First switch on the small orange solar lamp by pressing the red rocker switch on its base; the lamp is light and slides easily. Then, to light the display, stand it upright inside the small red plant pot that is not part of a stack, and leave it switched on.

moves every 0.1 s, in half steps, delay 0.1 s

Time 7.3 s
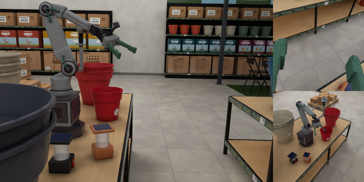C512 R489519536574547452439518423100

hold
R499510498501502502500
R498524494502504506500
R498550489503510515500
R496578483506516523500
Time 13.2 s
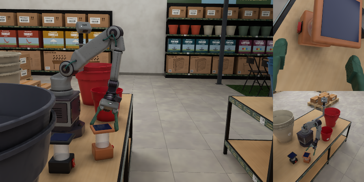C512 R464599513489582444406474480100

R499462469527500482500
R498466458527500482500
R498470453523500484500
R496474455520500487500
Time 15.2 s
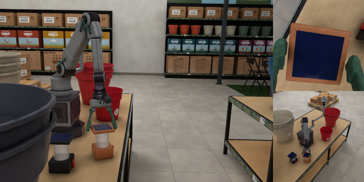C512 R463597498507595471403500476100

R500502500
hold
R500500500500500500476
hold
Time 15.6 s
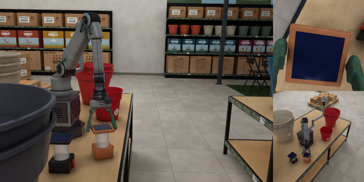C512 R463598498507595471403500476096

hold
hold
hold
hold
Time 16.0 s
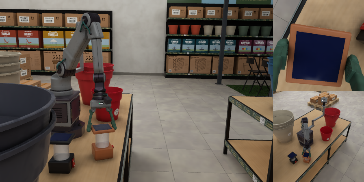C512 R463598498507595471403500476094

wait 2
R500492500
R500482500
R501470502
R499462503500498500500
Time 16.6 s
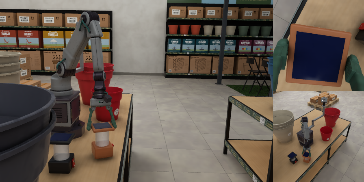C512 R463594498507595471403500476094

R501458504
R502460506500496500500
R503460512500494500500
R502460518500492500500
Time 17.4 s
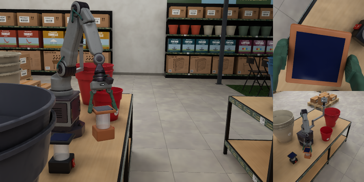C512 R464574507512595472408500462094

R505436559501472502500
R506432570501468502500
R504432579500466500500
R502436585502466499500
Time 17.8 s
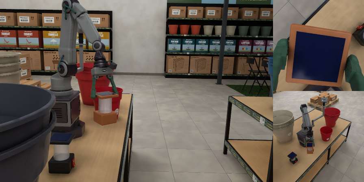C512 R465562520517595475417500444094

R498442590502464499500
R497446593503464501500
R495452597501466502500
R493458601500466500500
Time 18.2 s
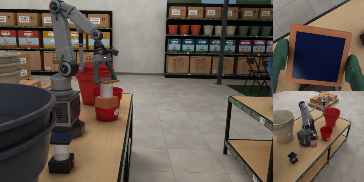C512 R464550539522595480434500425094

R491464602502466499500
R490466605503466501500
R489468606501466502500
R489470606500464500500
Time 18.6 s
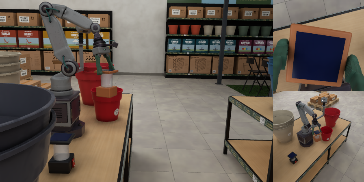C512 R461543564527595487458499409094

R490474608502464499500
R490480608503466501500
R489486610501466502500
R488494609500466500500
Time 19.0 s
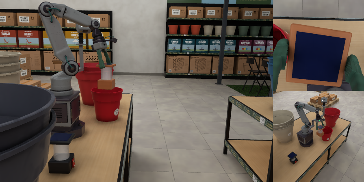C512 R459539587529596494483499402094

R489502610502466499500
R489506610503466501500
R489512610501466502500
R491518609500466500500
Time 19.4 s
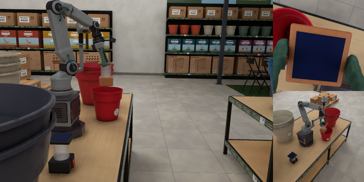C512 R456540607529596501505500400094

R490522605502466499500
R490524593503470501500
R493522569503478501500
R498516544502484499500
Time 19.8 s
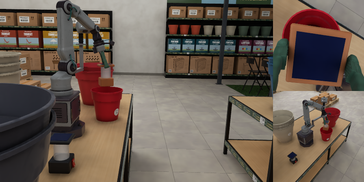C512 R454545627528596508527500404094

R500508522
hold
R501500502
hold
R500502500
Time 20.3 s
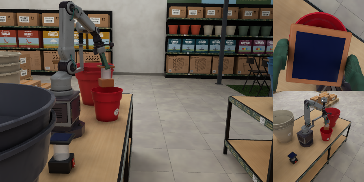C512 R454546629528595509529501404094

R500514500
R500534500
R502566499
R502592499
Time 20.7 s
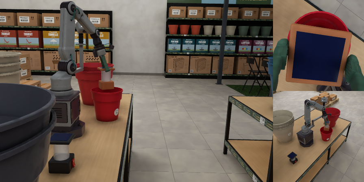C512 R454554629528595509529501404094

R501602497
R501598497
R499584498
R499568498
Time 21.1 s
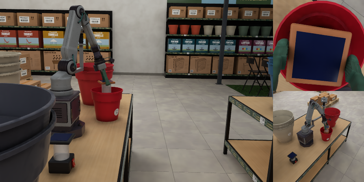C512 R455576629528595509529501404094

R500554500
R499546498
R499536498
R499532498
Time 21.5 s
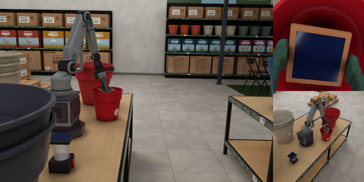C512 R454585629528596509529501404094

R500532500
R500532500
R500526500
R500516500
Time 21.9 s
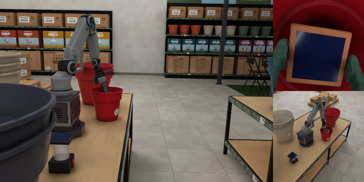C512 R454592629528596509529501404094

R500508500
hold
hold
R500498500
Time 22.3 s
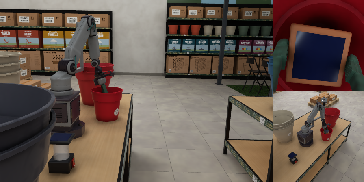C512 R454592629528596509529501404094

hold
hold
hold
hold
R500500500500500500510
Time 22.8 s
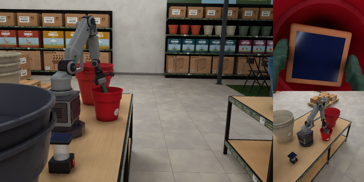C512 R455592629528596509529501404094

hold
hold
hold
R500498500
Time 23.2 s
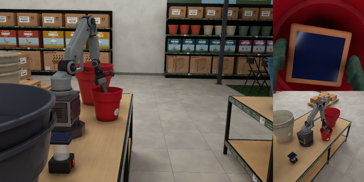C512 R455592629528596509529501404100

R500488500
R500476500
R499470498
R499468498
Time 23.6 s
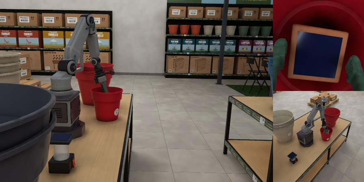C512 R454588629528596509529501404100

R499464498
R499460498
R498456497
R497448495
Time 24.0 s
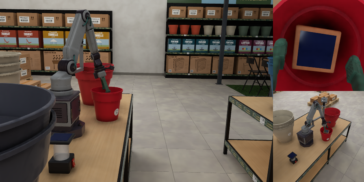C512 R454578628528596509529501404100

R496432493
R492420491
R491410489
R491410489
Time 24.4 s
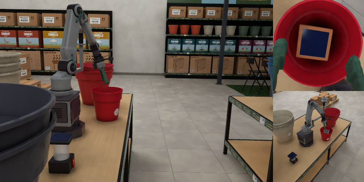C512 R453563626528595510529501404100

R492430491
R494456494
R498480497
hold
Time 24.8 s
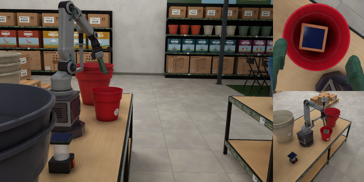C512 R451552625528596509529501404100

hold
hold
hold
hold
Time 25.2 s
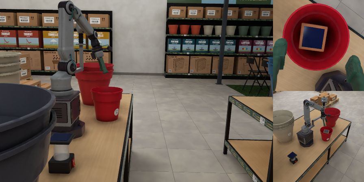C512 R452552625528596509529501404100

hold
hold
hold
hold
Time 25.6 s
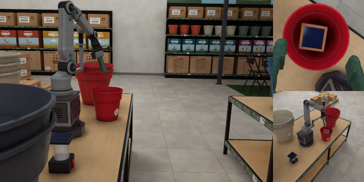C512 R452552625528596509529501404100

done
